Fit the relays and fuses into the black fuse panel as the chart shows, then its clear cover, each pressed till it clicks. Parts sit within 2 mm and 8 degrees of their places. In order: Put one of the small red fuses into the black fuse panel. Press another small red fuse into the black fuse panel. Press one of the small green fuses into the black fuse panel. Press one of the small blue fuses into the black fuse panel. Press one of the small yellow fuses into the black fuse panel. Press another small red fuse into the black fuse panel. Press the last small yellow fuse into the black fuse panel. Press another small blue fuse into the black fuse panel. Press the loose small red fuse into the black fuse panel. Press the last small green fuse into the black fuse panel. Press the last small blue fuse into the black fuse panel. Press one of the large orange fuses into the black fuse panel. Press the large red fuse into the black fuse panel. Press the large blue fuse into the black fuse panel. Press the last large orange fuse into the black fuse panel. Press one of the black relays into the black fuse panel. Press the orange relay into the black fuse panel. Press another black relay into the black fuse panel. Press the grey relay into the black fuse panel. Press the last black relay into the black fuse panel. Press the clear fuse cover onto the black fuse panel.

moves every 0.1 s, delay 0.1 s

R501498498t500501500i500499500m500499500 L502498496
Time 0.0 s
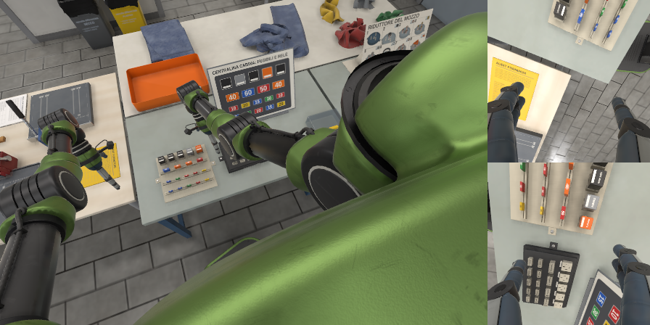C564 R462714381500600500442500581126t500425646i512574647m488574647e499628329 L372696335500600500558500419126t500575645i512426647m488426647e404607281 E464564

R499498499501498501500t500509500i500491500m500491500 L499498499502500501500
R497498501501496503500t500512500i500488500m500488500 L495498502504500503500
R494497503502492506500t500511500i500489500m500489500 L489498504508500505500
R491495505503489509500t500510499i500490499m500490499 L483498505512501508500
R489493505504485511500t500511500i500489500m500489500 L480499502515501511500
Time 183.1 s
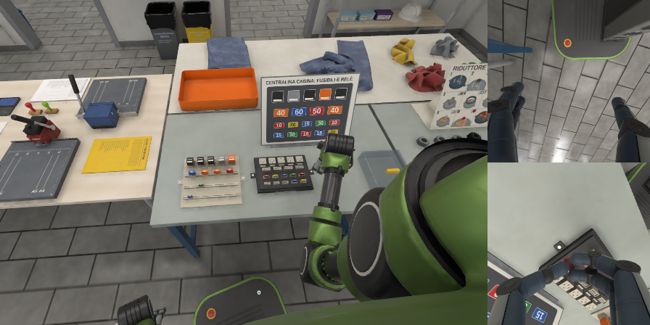C556 R573691373487599505448498415000t500491630i512511632m488506630e550657274 L431734233496600503523504403126t500575645i512426647m488426647e468643181 E479556

R460495514505515519500
R461494514504515519500
R461493514504515520500
R462492514503515520500
R463491514502516520500
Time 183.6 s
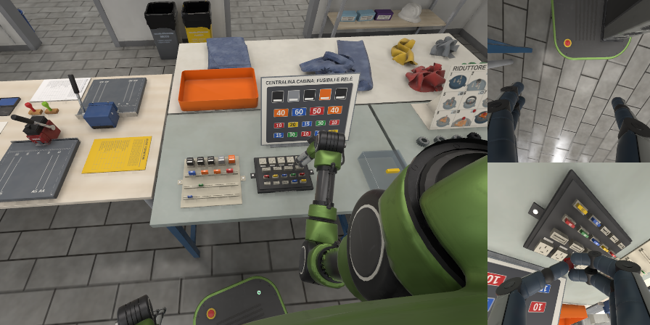C556 R557689379463592517433486427000t500491630i512511632m488506630e549656275 L431734233496600503523504403126t500575645i512426647m488426647e468643181 E479556

R464491510500516519500
R465493506497515518500
R467495500494515518500
R468496497492515518500
R470497494490515517500
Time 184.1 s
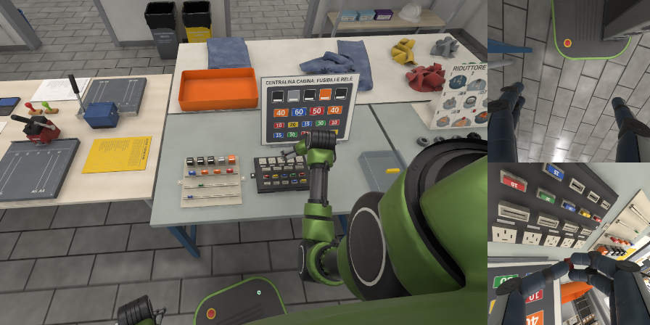C556 R542686383445580525425466444000t500491630i512511632m488506630e548656276 L431734233496600503523504403126t500575645i512426647m488426647e468643181 E479556

R471498493489515516500
R473498492487515515500
R474498492487515514500
R475498493487516513500
R476498495487516512500
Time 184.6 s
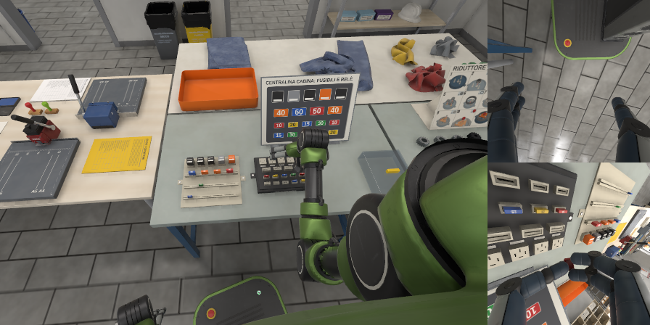C556 R530685380434571526425442469000t500491630i512511632m488506630e547656277 L431734233496600503523504403126t500575645i512426647m488426647e468643181 E479556

R476498496487517512500
R477497498488518511500
R478498498488519510500
R479498499488519510500
R480498499488519509500
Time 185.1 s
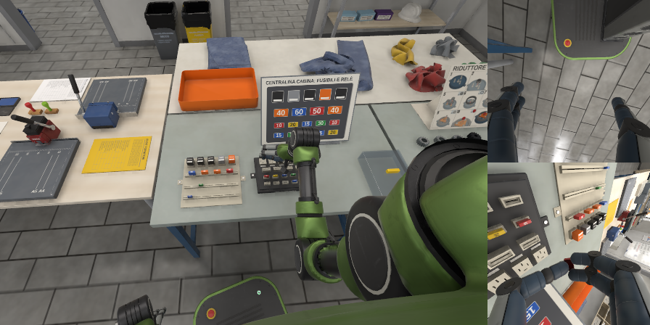C556 R520684380431565532431427499000t500491630i512511632m488506630e547656278 L431734233496600503523504403126t500575645i512426647m488426647e468643181 E479556

R481498500488520509500
R482499501489520508500
R483500501489520507500
R484501501489520506500
R486501501489521506500
